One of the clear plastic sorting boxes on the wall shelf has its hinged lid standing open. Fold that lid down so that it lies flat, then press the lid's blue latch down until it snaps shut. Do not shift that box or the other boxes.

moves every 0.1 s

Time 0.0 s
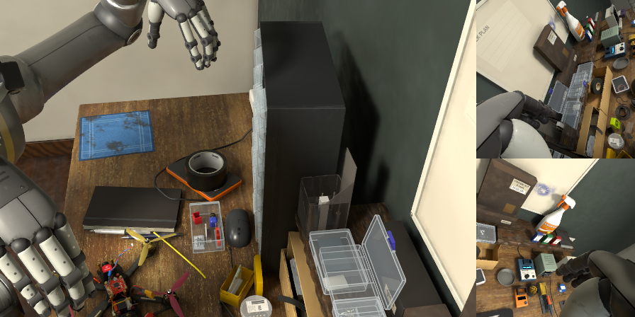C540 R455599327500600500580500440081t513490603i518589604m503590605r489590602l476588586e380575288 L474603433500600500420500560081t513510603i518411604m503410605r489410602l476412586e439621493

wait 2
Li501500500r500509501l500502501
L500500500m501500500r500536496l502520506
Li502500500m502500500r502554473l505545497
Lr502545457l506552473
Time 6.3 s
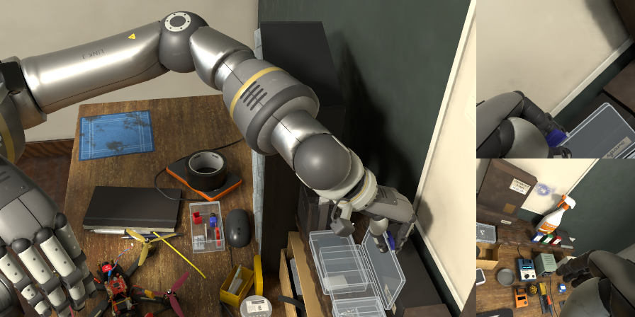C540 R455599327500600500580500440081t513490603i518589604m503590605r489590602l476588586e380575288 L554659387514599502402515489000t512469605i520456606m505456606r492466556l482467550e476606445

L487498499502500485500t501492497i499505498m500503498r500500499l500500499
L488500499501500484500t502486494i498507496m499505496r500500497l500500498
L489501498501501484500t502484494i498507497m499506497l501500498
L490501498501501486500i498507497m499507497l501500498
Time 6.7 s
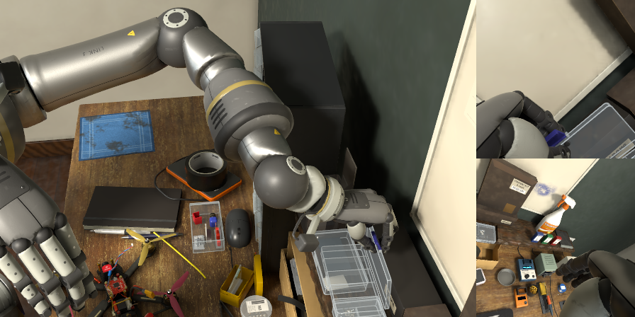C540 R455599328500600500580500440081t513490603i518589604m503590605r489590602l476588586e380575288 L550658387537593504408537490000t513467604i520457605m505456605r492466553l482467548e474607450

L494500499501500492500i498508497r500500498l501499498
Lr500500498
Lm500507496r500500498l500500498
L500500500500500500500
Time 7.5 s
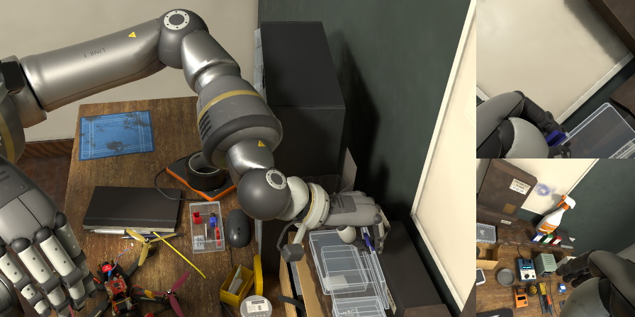C540 R455599328500600500580500440081t513490603i518589604m503590605r489590602l476588586e380575288 L548659386548588506413548490000t513467604i521458605m505457605r492466549l482466545e474608451

L488504499501499484500
L488505499502499484500e502500495
L489505499502499484500e503498491
L489505498502499484500r500499499e504498488
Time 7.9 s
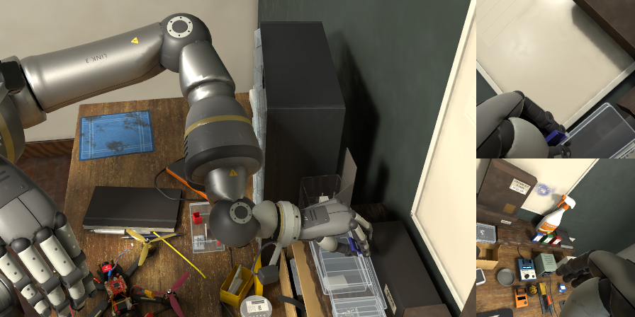C540 R455599327500600500580500440081t513490603i518589604m503590605r489590602l476588586e380575288 L543660386567574509427568490000t513467604i521458605m505457605r492465548l482465543e475608449

L490507498502500484500e505499485
L492506499501500485500e505502485
L495504500501500491500
hold
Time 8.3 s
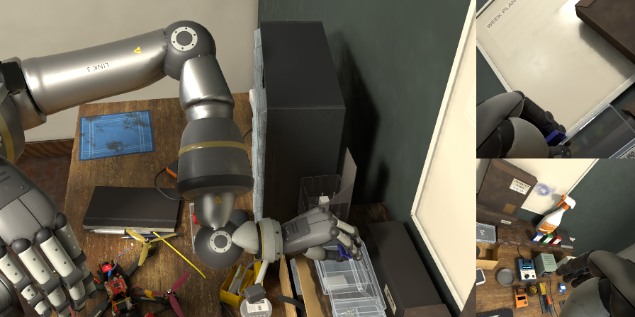C540 R455599327500600500580500440081t513490603i518589604m503590605r489590602l476588586e380575288 L541661386579561510440579492000t513467604i521458605m505457605r492465547l482465543e477609444

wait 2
Lt502489496i498506498m500505498r500499500
Lt501496499i499502499m500502499r500499500
Lt500501500i500499500m500499500r500501500
Lr500501500
Lt500501500i500499500m500499500
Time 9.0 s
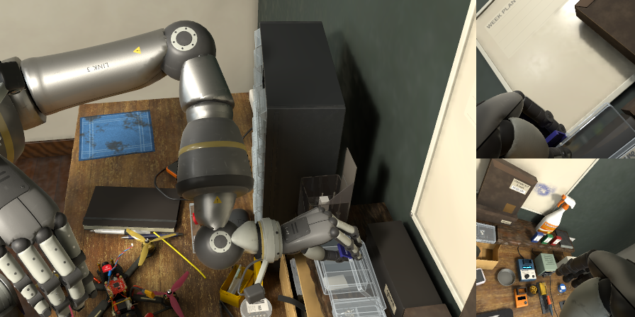C540 R455599327500600500580500440081t513490603i518589604m503590605r489590602l476588586e380575288 L541661386579561510440579492001t513469605i521456606m505455605r492465547l482465543e477609444

Li500499500m500499500
Lt500503500i500497500m500497500
Lt500507500i500492500m500493500r500500502l500500501
Lt500510500i500489500m500490500r500501503l500501503
Lt500511500i500487500m500488500l501502503
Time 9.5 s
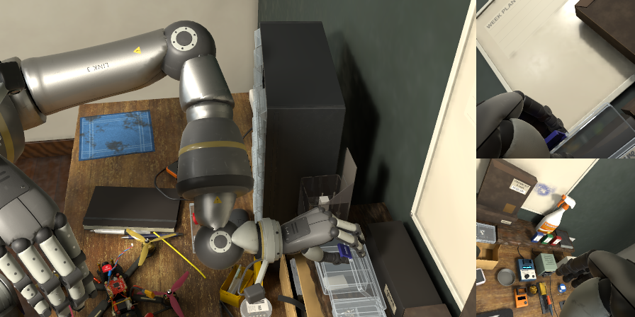C540 R455599327500600500580500440081t513490603i518589604m503590605r489590602l476588586e380575288 L541661386579561510440579492017t513477605i521447606m505447605r492466549l482466545e477609444

Lt500512500i499487500m500488500r500501505l500501504
Lt500512500i499488500m500488500
Lt500512500i500489500m500488500l500500503
Lt500510500i500490500m500490500r500500502
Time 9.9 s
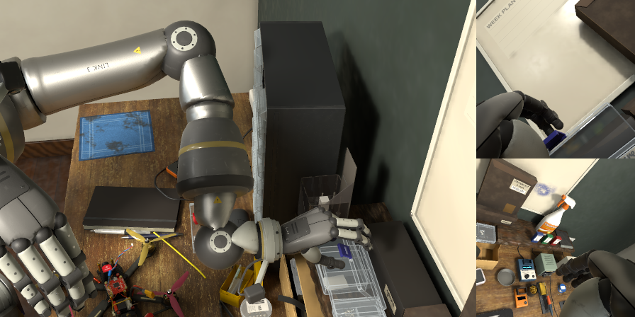C540 R455599328500600500580500440081t513490603i518589604m503590605r489590602l476588586e380575288 L541661386579561510440579492046t513490605i520432606m505432605r492466554l482467549e477609444

Lt500505500r500500502l501500502
hold
L500500500500500501500l500500501
L498498500499500507500
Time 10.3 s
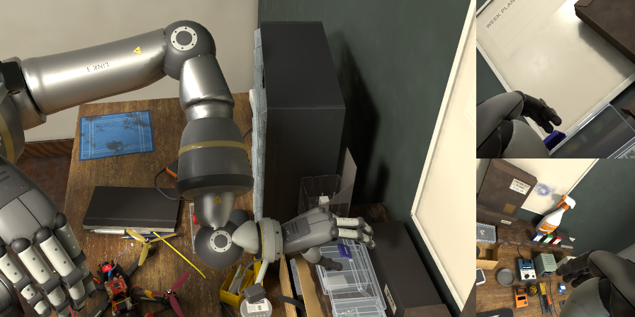C540 R455599327500600500580500440081t513490603i518589604m503590605r489590602l476588586e380575288 L541662386578562510438578492054t513494605i520427606m505428605r492466555l482467550e477609444

L497495499498500513500
L496493499498501516500
L495494499499501517500
L495496500499501517500
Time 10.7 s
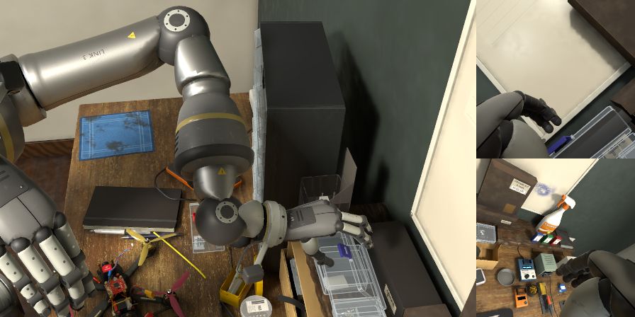C540 R455599328500600500580500440081t513490603i518589604m503590605r489590602l476588586e380575288 L538660385561579507421561491054t513494605i520427606m505428605r492466555l482467550e474605449

L496496500498501516500
L496498500498501516500
L496499500498501517500
L496501499499500517500
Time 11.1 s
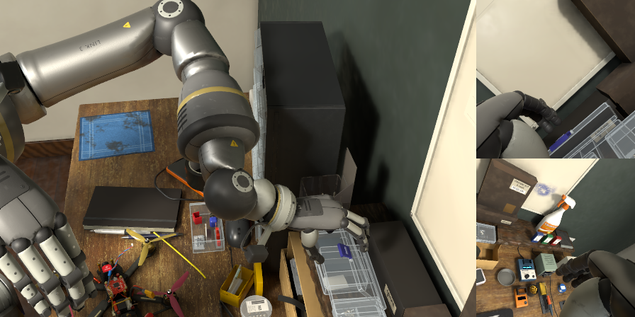C540 R455599328500600500580500440081t513490603i518589604m503590605r489590602l476588586e380575288 L536660385539592504409540490054t513494605i520427606m505428605r492466555l482467550e472603453

L497503500499500517500
L497504499498500517500
L497505500498500517500
L498506500498500516500
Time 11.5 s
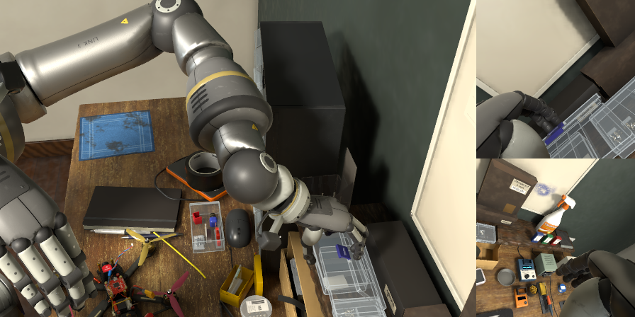C540 R455599328500600500580500440081t513490603i518589604m503590605r489590602l476588586e380575288 L534662385515599502402515490054t513494605i520427606m505428605r492466555l482467550e472601452

L499508500498500516500
L500509500499500516500
L502509500499500515500
L506510500499500509500
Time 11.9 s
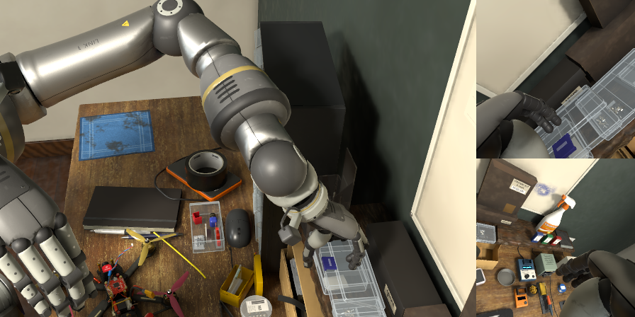C540 R455599327500600500580500440081t513490603i518589604m503590605r489590602l476588586e380575288 L533666385493600500401493490054t513494605i520427606m505428605r492466555l482467550e473601450

L509511501
L509511501500500498500
L508510501500500496500
L504510501501500494500
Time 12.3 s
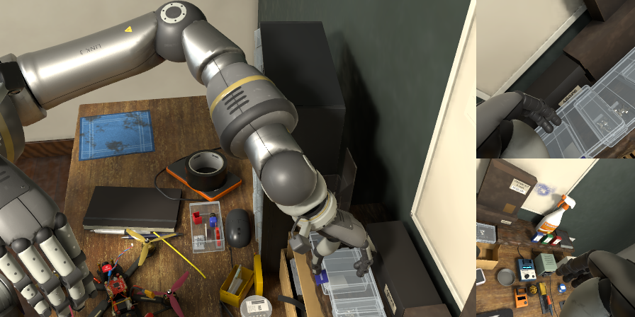C540 R455599327500600500580500440081t513490603i518589604m503590605r489590602l476588586e380575288 L537670385496600500401496490053t513494605i520428606m505428605r492466555l482467550e474603448

L500509500501500492500
L498509500501500490500
L498510501501500489500
L497510501501500489500m500498501
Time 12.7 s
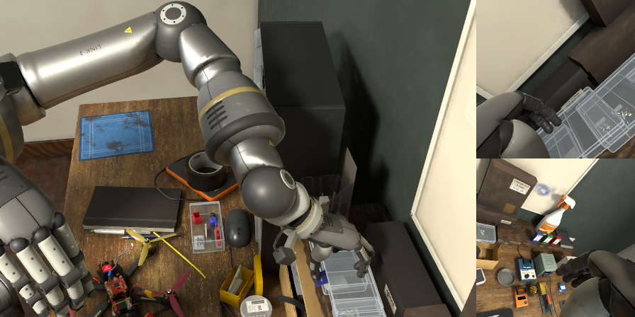C540 R455599327500600500580500440081t513490603i518589604m503590605r489590602l476588586e380575288 L537672385513599501401513490053t513494605i520428606m505429605r492466555l482467550e474603449

L497510501502500489500
L497509500502500489500
L498509500501500490500
hold
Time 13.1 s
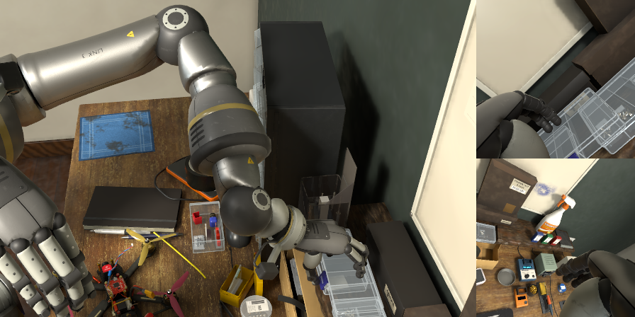C540 R455599328500600500580500440081t513490603i518589604m503590605r489590602l476588586e380575288 L536673385529596503405529490054t513494605i520427606m505427605r492466555l482467550e474605449

L500506501500500499500
hold
Lm501500502
Lt501495500
Lm501500501
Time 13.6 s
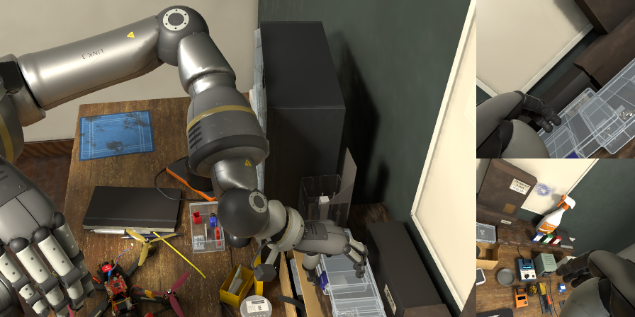C540 R455599328500600500580500440081t513490603i518589604m503590605r489590602l476588586e380575288 L536673385530595503405530490054t513493605i520427606m505427605r492466555l482467550e474605449

hold
Lt500496500
hold
Lt500499500m500500501
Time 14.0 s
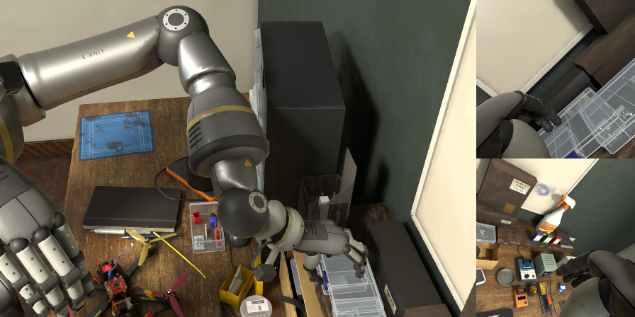C540 R455599328500600500580500440081t513490603i518589604m503590605r489590602l476588586e380575288 L536673385530595503405530490049t513489605i520427606m505426605r492466555l482467550e474605449

hold
Lt500501500
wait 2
L498498501t499507500i500498500m500499501
L495490501t499511500i500495500m500495501
L489481499t499513500i500492500m500491500
L480476498t500512500i500490500m500490500
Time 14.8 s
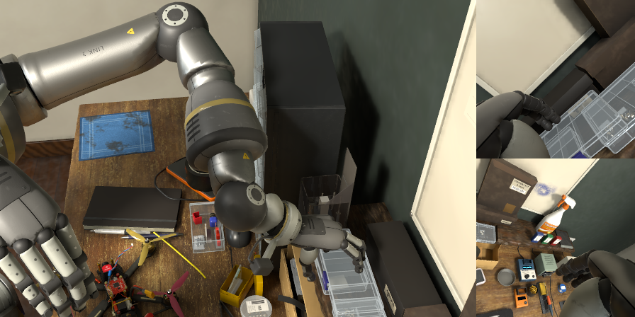C540 R456599327500600500580500440081t513490603i518589604m503590605r489590602l476588586e380575288 L534669385529596503405529490064t512498605i520422606m505422606r492466555l482467550e473604451

L471471497t500511499i500489499m500489500e493494513
L465466497t500508498
L464465497i500496499
L466467496m500498499
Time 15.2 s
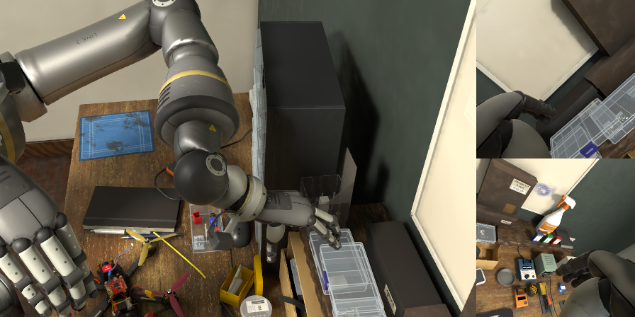C540 R455599328500600500580500440081t513490603i518589604m503590605r489590602l476588586e380575288 L520655384529596503405529490081t512509603i520411604m505411606r492466555l482467550e470600456

L473475497
L482483498
L492491499
hold
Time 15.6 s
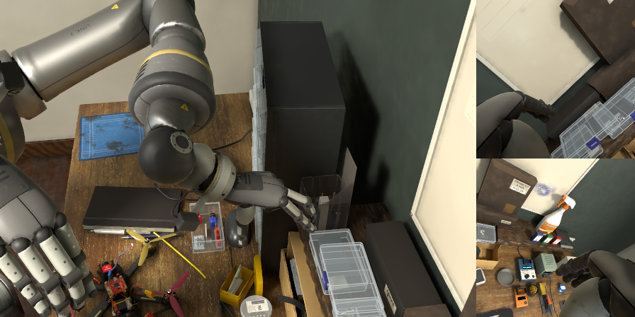C540 R455599328500600500580500440081t513490603i518589604m503590605r489590602l476588586e380575288 L511647383529596503405529490081t512510603i520411604m505410605r492466555l482467550e468597458

L500500500
hold
hold
hold
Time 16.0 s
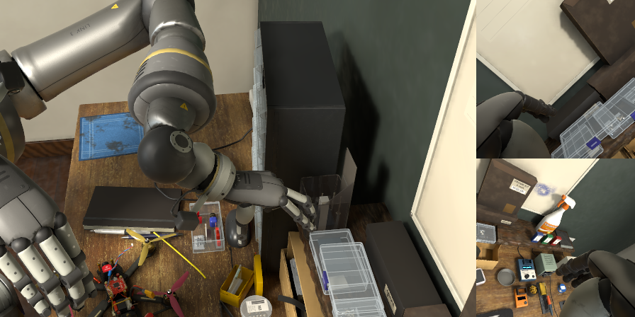C540 R455599328500600500580500440081t513490603i518589604m503590605r489590602l476588586e380575288 L511647383529596503405529490081t512510603i520411604m505410605r492466555l482467550e468597458

hold
hold
hold
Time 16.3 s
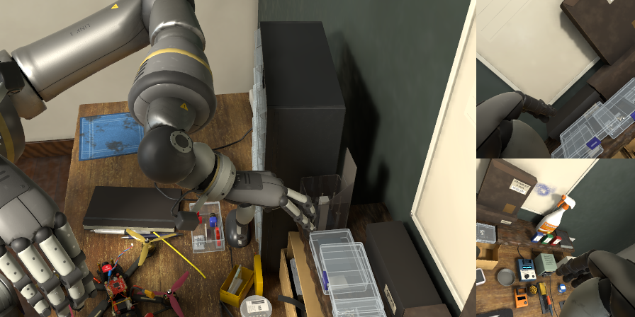C540 R455599328500600500580500440081t513490603i518589604m503590605r489590602l476588586e380575288 L511647383529596503405529490081t512510603i520411604m505410605r492466555l482467550e468597458

hold
hold
hold
hold
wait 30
done
